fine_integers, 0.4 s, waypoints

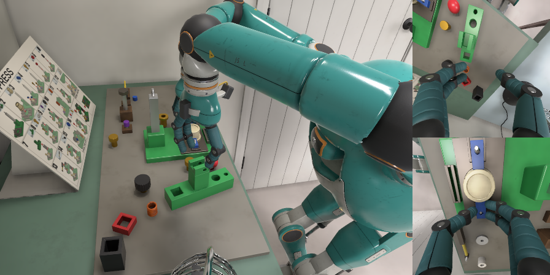R 487 -217 72, 2 0 -100, 100 4 2, 13, tips 0 -15 145, 12 14 146, -12 14 146. L 515 95 205, 0 -1 -100, -52 86 -1, 52, tips 0 35 146, 12 -34 147, -12 -34 147. Base. Camera 603 552 599, -17 -78 -61, -98 18 5
48729,-21699,7186,21680,22531,182,1261,0,-1542,14456,1151,1433,14602,-1152,1427,14604,51521,9469,20531,8436,-30231,170,5173,0,3498,14580,1151,-3362,14656,-1152,-3408,14678,0,0,0

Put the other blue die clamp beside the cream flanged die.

48731,-21671,6340,21678,22537,190,67,0,-15,13756,1152,188,14085,-1151,228,14116,51532,9467,20524,8437,-30230,170,5188,0,3508,14576,1152,-3408,14646,-1151,-3418,14672,50,-58,12
